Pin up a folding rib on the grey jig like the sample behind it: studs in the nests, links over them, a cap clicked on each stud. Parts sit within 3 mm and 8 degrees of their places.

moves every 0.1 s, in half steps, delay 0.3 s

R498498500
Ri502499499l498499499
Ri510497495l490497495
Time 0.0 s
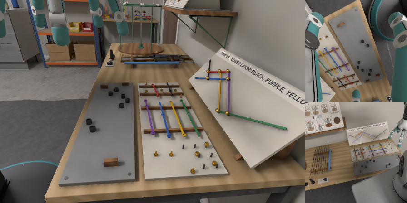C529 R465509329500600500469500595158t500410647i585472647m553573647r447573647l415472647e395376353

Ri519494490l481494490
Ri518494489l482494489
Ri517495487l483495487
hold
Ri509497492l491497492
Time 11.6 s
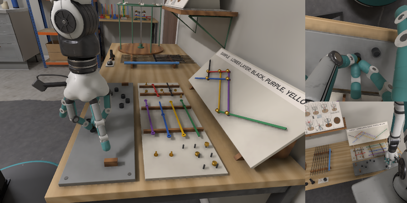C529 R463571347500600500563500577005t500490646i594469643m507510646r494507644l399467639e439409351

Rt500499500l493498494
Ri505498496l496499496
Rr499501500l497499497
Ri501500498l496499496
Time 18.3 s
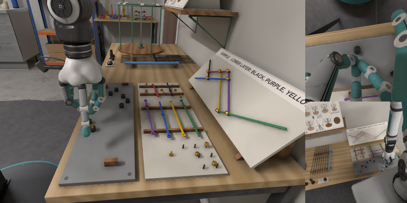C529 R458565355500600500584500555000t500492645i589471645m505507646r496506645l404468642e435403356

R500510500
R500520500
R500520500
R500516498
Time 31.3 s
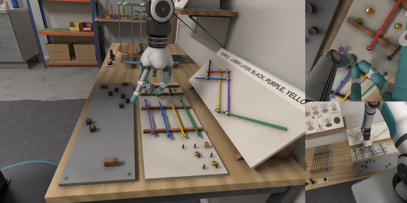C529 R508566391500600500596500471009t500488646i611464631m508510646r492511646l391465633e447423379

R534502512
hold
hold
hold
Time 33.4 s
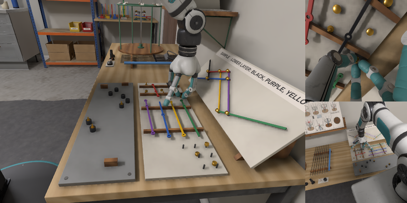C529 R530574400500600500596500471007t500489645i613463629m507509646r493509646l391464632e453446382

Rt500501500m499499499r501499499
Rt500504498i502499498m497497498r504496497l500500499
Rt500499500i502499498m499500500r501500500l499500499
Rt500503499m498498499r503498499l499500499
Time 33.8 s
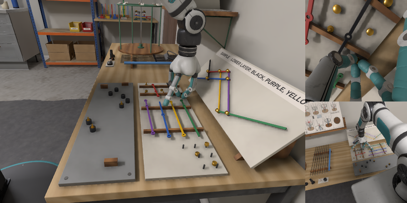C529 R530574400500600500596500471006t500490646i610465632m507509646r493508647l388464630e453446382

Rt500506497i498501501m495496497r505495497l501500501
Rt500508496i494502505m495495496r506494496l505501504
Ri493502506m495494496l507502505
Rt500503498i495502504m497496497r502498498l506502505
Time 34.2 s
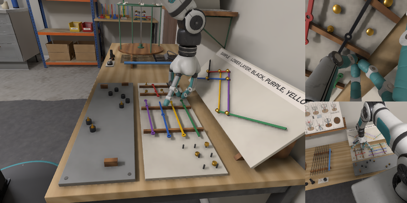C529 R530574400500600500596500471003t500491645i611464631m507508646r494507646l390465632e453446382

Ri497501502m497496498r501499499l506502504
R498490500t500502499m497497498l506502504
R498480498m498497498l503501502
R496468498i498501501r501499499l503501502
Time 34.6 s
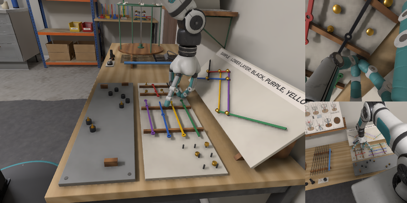C529 R530574400500600500596500471000t500493645i602467639m507507646r495505645l397466637e453446382

R486462498500494500500
R460462496500480500500t500502499l501500501
R432468491500466500500i498500501
R402480489500452502500l498500499
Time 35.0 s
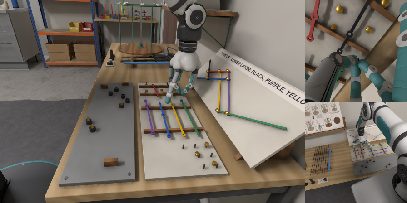C529 R529570400500600500596500471001t500492645i599468640m507507646r495506645l402468641e452443382

R380492487500440502500t500503498i497501501l496499497
R370498487500434500500i497501502m498496498
R368500487500434500500t500504498i496502502r502498499l499500499
R374502487500436502500i495502502l503501502
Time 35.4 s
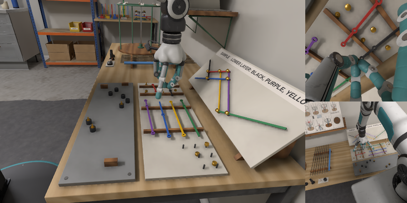C529 R513564399500600500600500501001t500492645i597468641m507507646r495506645l401468641e448427382

R386504487498444502500i496501502m497496497l505501503
R418504489498460502500i497501501m497495497l505501503
R450502494500474502500
R476500496t500503498r501499499l503501501
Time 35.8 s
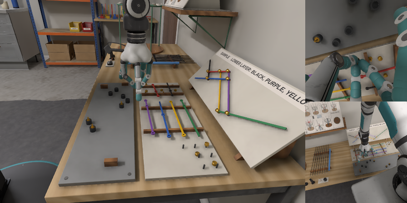C529 R485565396501600500588499548000t500493645i592470644m507507646r495505645l401468640e440413383

Rt500502499i503499499m498497498l501501500
Ri505498498
Ri505498498
R500500498500500500500l499499499
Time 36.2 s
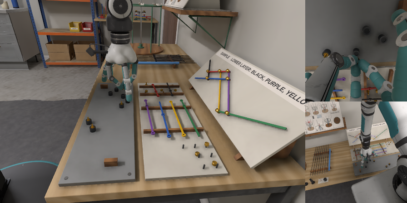C529 R476565395500600500579500561000t500492645i589471644m507507646r495505645l406469643e437409384

R500510498i502499499r500499500l499499499
R500520498
R500520496
R500516498
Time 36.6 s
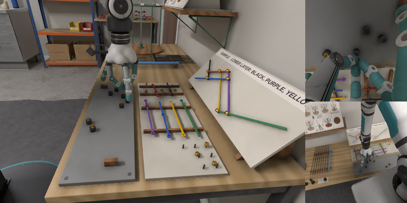C529 R476566395500600500579500561001t500492645i595469642m507507646r495505645l405469642e437409384

R500510498
R498508498
R498504498
Rm498498499r501500500l499500500
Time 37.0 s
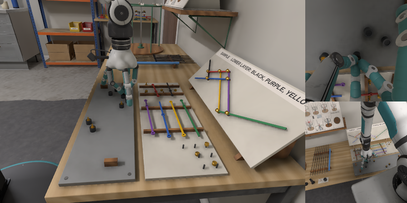C529 R476570395500600500579500561001t500492645i596469642m507507646r495505646l404469641e439413384

Rt500501500m499499500r501500500
R500500498t500499500m501500500r499500500l501500500
Rm501501500r499500500l501500500
Rt500499500r499501500
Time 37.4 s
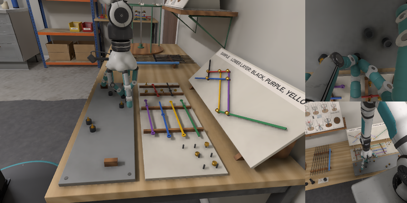C529 R476571395500600500579500561001t500492645i596469642m507507646r495506646l404468641e440414384

Rt500499500m501501500r499502500
Rt500497500m502503500r498503500
Rt500495500i502499499m502503500r497505500l498499499
Rt500495500i509497494m501503500r497505500l491497495
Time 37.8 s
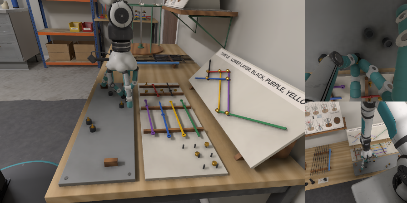C529 R476571395500600500579500561003t500491646i596469642m508508646r494506646l405469641e440414384

Ri512496491l487496492
Rt500498501i511497492m500502501r499503501l489497492
Ri509498493l492498494
Ri506498495m500501500l495499495
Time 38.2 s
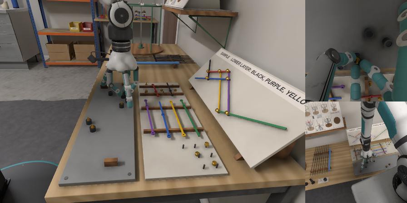C529 R476571395500600500579500561013t500486646i601467639m510511646r491511646l398467638e440414384

Ri503499497l497499497
Rl497499497
Rt500502500m499499500r501499500l497499497
R498492498t500503499m498499499r502498499
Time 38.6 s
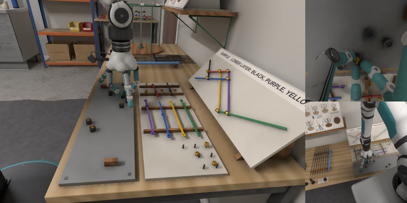C529 R476571395500600500579500561016t500484647i612464630m510513647r490513647l390464632e440414384

R498486500t500507496i497501503m496495497r504495497l501500500
R502482500500498500500t500501500i501500500m499500500r501500500l498499498
R510478502500492500500t500503499i499500501m499498499r502498499l498499498
R536478508500480500500t500506497i497501503m497496497r504495497l500500499
R564482516500464500500t500497501i501500498m501501501r499501501l496499496
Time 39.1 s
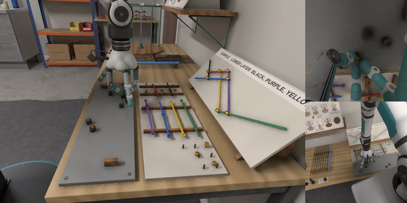C529 R476570395500600500579500561010t500488645i612464630m508511645r492511646l391465632e439413384

R594492525500448500500i503499497m501502502l496499496
R612502531500438500500l497499498
R616508533502436500500t500498501l498499498
R604508531502440500500i503499497l496499496
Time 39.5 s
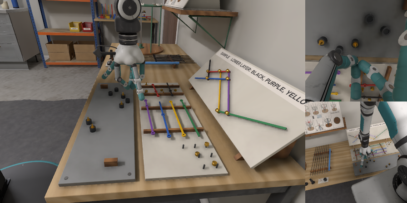C529 R484566397500600500569500573004t500492644i609464632m507509644r493508645l393465634e439413384

R574506521500456498500i503499497
R546504512500474498500
R520502504500488498500
hold
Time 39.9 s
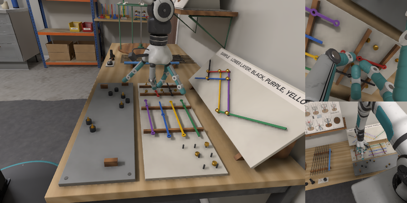C529 R508567404499600500529500596012t500486646i611464631m508511646r492511646l390464632e446426386

hold
hold
R500506506
R498514510
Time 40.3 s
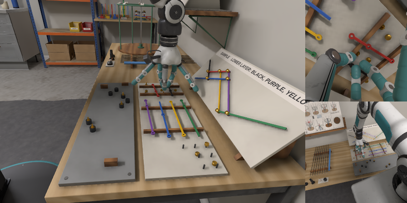C529 R514568406500600499517501599012t500486646i612464630m508511646r492511646l388464629e448431386

R498516506
R498512502
R498508502
R498502506
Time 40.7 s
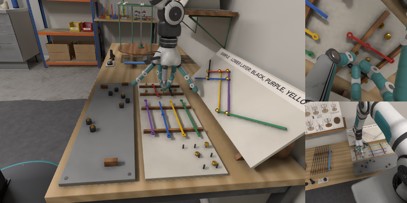C529 R514570407500600499517501599012t500486646i612464630m508511646r492511646l388464629e448432387

R498500510
R498500512
R498500512
R498498510
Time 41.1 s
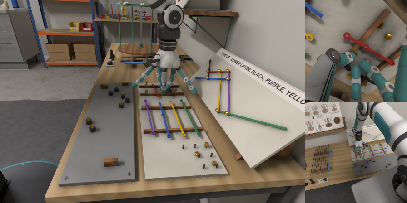C529 R514572408500600499517501599012t500486646i612464630m508511646r492511646l388464629e448434388

R498498508
R498496508
R498492504
R498486498
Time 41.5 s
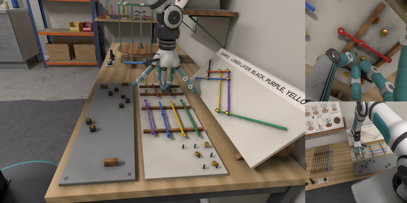C529 R514572411500600499517501599012t500486646i612464630m508511646r492511646l388464629e448434389

R498482490
R500482484
R500486488
R498490494
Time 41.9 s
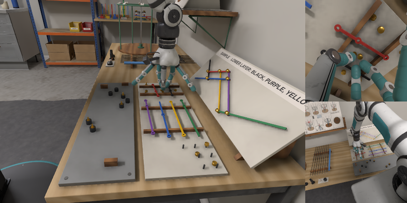C529 R514571412500600499517501599012t500486646i612464630m508511646r492511646l388464629e448434390

hold
hold
hold
R500492498502508500500
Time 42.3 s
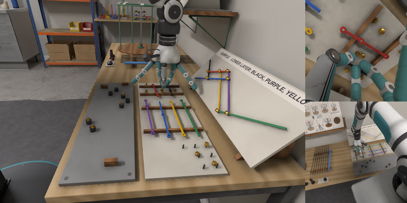C529 R514568410500600500517500599012t500486646i612464630m508511646r492511646l388464629e447431389

R498486498502520500500
R498484498500538500500
R498488498500554500500
R498492498500564500500
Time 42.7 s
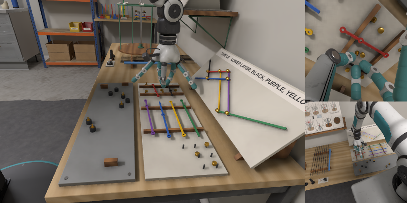C529 R514567410500600500521500598012t500486646i612464630m508511646r492511646l388464629e447431389

R498496498500568500500
R498498498500572500500
R498498498500572500500
R498500496500572500500
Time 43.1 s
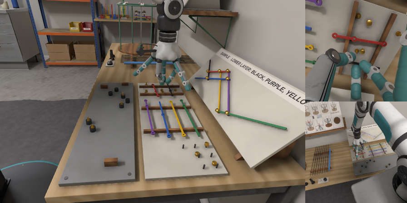C529 R513566410500600500559500581012t500486646i612464630m508511646r492511646l388464629e446429388

R498504496500572500500
R498508498500568500500
R498508498500560500500
R498508498500544500500
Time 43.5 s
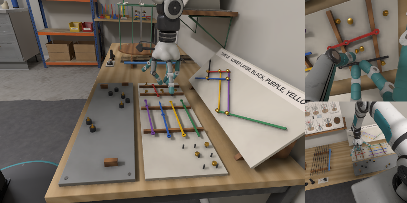C529 R513566410500600500592500538012t500486646i612464630m508511646r492511646l388464629e446429388

R498506498500528498500
hold
hold
R500498498502500500500
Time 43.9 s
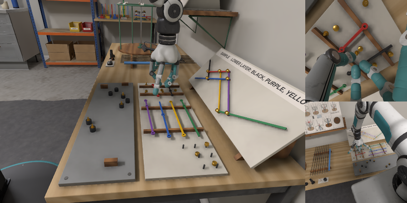C529 R513568410500600500600500499012t500486646i612464630m508511646r492511646l388464629e447430388

hold
R498498498500500500500
R498498498
hold
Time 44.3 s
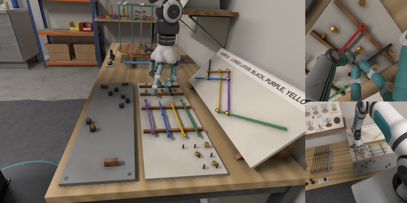C529 R513568410500600500600500496012t500486646i612464630m508511646r492511646l388464629e447430388

R500500498
R498508500
R498518502
R498522500
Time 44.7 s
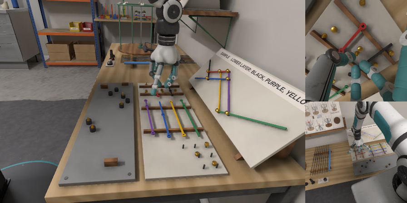C529 R513568410500600500600500496012t500486646i612464630m508511646r492511646l388464629e447430388

R500520498
R498514498
R500506498
hold
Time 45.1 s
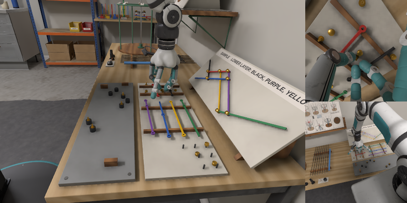C529 R513572410500600500600500496012t500486646i612464630m508511646r492511646l388464629e448433389

R498500498
Rt500501500i501500499m499499500r501499500
Rt500505500m497497500r503497500
Rt500503499m498498499r502498499
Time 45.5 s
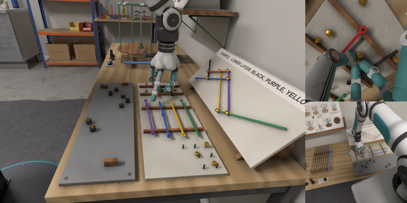C529 R513574410500600500600500496012t500486646i612464630m508511646r492511646l388464629e448435389

Rt500501500i502499498m499499500r501499500
Rt500501500
Rt500504498i501499499m497497498r503497498l501500501
Rt500501500i501500499m499499500r501499500l499500500
